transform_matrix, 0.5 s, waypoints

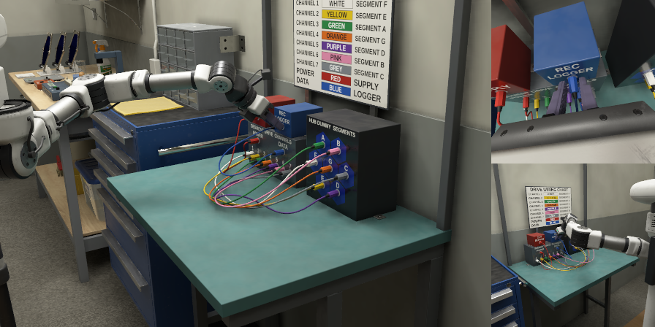R 897 275 180, 69 24 -69, 33 -94 0, 23. Base. Camera 569 -1188 563, 15 94 -32, 98 -17 -4
matrix: 0.649 0.328 0.686 0.897 0.223 -0.945 0.240 0.275 0.727 -0.003 -0.687 0.180; gripper: 0.023
base: 0.000 0.000 0.000

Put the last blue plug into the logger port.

matrix: 0.666 0.319 0.674 0.825 0.221 -0.948 0.230 0.247 0.712 -0.004 -0.702 0.211
